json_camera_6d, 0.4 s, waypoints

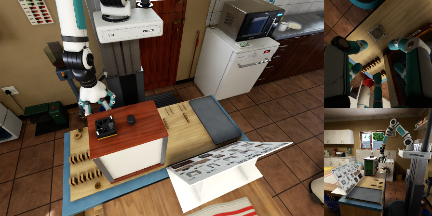R -272 4 689, -3 64 77, 32 73 -60, 75, tips 0 -45 146, 43 -14 146, 27 37 146, -27 37 147, -43 -14 147. Base. Camera 757, 4 -65 -76
{"arm": {"position": [-0.272, 0.004, 0.689], "rotation": [0.948, -0.225, 0.224, 0.317, 0.732, -0.603], "gripper": 0.075, "thumb": [0.000, -0.045, 0.146], "index": [0.043, -0.014, 0.146], "middle": [0.027, 0.037, 0.146], "ring": [-0.027, 0.037, 0.147], "little": [-0.043, -0.014, 0.147]}, "base": [0.000, 0.000, 0.000]}

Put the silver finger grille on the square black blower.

{"arm": {"position": [-0.274, 0.105, 0.817], "rotation": [0.948, -0.220, 0.231, 0.317, 0.734, -0.601], "gripper": 0.075, "thumb": [0.000, -0.046, 0.146], "index": [0.043, -0.014, 0.146], "middle": [0.027, 0.037, 0.146], "ring": [-0.026, 0.036, 0.147], "little": [-0.043, -0.014, 0.146]}, "base": [0.000, 0.000, 0.000]}
